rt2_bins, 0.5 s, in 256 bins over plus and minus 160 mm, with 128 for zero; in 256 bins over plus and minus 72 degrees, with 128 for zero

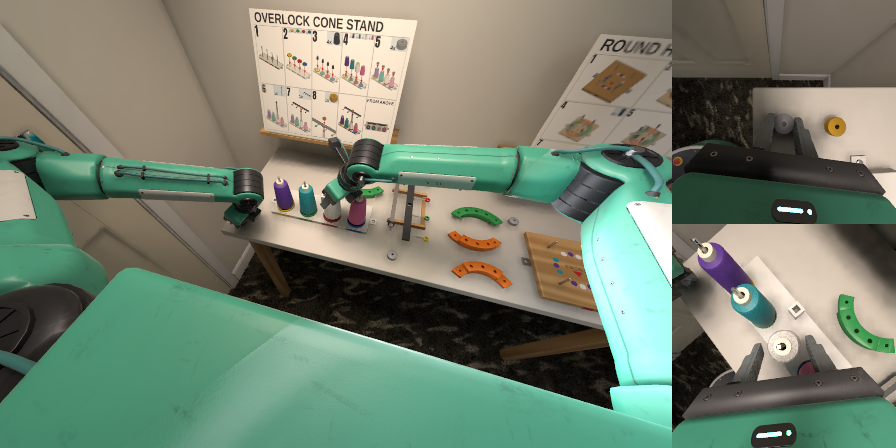R 549 147 101, 22 41 -89, 87 -50 -1, 62. L 456 424 15, 7 46 -88, 98 -18 -1, 28. Base. Camera 125 22 586, 56 16 -81, 27 -96 0

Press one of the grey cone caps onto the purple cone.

0 118 109 172 128 128 126 111 134 120 179 128 128 118 253 128 128 128
